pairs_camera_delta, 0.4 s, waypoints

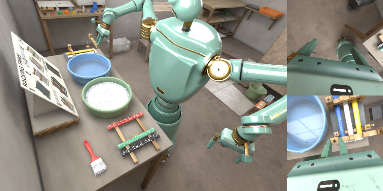R -335 -386 1152, -49 75 43, -53 -65 54, 23. L 335 243 661, -16 70 70, -88 -42 23, 110. Base. Camera 1520, 15 -69 -70

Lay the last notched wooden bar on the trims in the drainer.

R: position x=-19 y=+12 z=-2 rotation rx=-0.5 ry=-0.1 rz=+0.0 grip=-23 | L: position x=+0 y=+0 z=+0 | base forward=+0 left=+0 turn_left=+0.0
